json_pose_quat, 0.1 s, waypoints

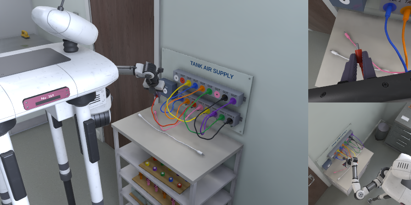R 709 128 209, 47 24 -85, 46 -89 0, 13. Base. Camera -256 -932 924, 59 66 -47, 75 -66 0
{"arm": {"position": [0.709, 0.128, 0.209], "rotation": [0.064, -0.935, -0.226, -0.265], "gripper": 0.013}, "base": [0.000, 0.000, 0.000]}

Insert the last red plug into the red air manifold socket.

{"arm": {"position": [0.774, 0.092, 0.250], "rotation": [0.017, -0.961, -0.055, -0.271], "gripper": 0.000}}
